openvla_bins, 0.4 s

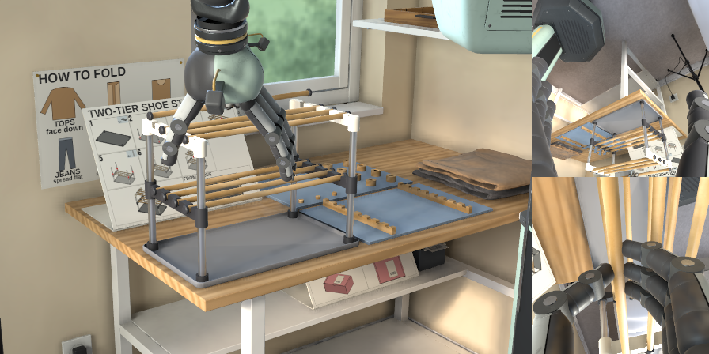R -68 -166 1747, 9 98 15, 57 8 -82, 5, tips 0 -14 144, 23 9 146, 0 9 146, -23 9 146. L -45 -25 989, 3 85 53, -99 -5 14, 126, tips 0 76 145, 23 -74 147, 0 -74 147, -23 -74 147. Base. Camera 666, 1 -96 -29

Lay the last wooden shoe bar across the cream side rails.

129 140 131 127 127 126 0 128 128 128 128 128 128 128 128 128 128 128 128 128 128 128 128 128 128 255 128 128 128 128 128 128 128 128 128 128 128 128 128 128 128
